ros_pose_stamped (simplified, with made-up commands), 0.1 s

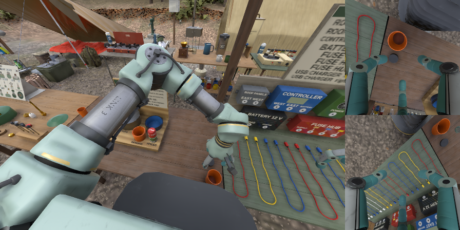R 312 -412 346, 0 0 -100, 94 34 0, 77, tips 0 -47 147, 41 24 146, -40 23 146. L 357 -109 174, 0 0 -100, -77 64 0, 75, tips 0 46 146, 40 -23 147, -39 -23 146. Base. Head 13 45. Camera 105 16 673, 69 15 -71, 22 -98 0
right_pose: {position: {x: 0.3124, y: -0.4119, z: 0.3461}, orientation: {x: 0.573, y: 0.820, z: 0.001, w: 0.002}}
right_gripper: {position: 0.0774}
right_thumb: {thumb_x: 0.0000, thumb_y: -0.0468, thumb_z: 0.1467}
right_index: {index_x: 0.0406, index_y: 0.0235, index_z: 0.1464}
right_middle: {middle_x: -0.0401, middle_y: 0.0233, middle_z: 0.1463}
left_pose: {position: {x: 0.3566, y: -0.1086, z: 0.1737}, orientation: {x: -0.427, y: 0.904, z: 0.000, w: 0.001}}
left_gripper: {position: 0.0752}
left_thumb: {thumb_x: 0.0000, thumb_y: 0.0458, thumb_z: 0.1462}
left_index: {index_x: 0.0396, index_y: -0.0225, index_z: 0.1466}
left_middle: {middle_x: -0.0394, middle_y: -0.0227, middle_z: 0.1461}
base: {forward: 0.0000, left: 0.0000, turn_left: 0.000}
head: {pan: 0.219, tilt: 0.787}

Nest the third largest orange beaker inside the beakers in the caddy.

right_pose: {position: {x: 0.3125, y: -0.4119, z: 0.3460}, orientation: {x: 0.573, y: 0.820, z: 0.001, w: 0.002}}
right_gripper: {position: 0.0779}
right_thumb: {thumb_x: 0.0000, thumb_y: -0.0471, thumb_z: 0.1467}
right_index: {index_x: 0.0413, index_y: 0.0233, index_z: 0.1464}
right_middle: {middle_x: -0.0405, middle_y: 0.0234, middle_z: 0.1463}
left_pose: {position: {x: 0.3272, y: -0.1341, z: 0.1645}, orientation: {x: -0.427, y: 0.904, z: 0.000, w: -0.001}}
left_gripper: {position: 0.0784}
left_thumb: {thumb_x: 0.0000, thumb_y: 0.0473, thumb_z: 0.1462}
left_index: {index_x: 0.0406, index_y: -0.0230, index_z: 0.1466}
left_middle: {middle_x: -0.0410, middle_y: -0.0233, middle_z: 0.1461}
base: {forward: 0.0000, left: -0.0001, turn_left: 0.000}
head: {pan: 0.217, tilt: 0.787}
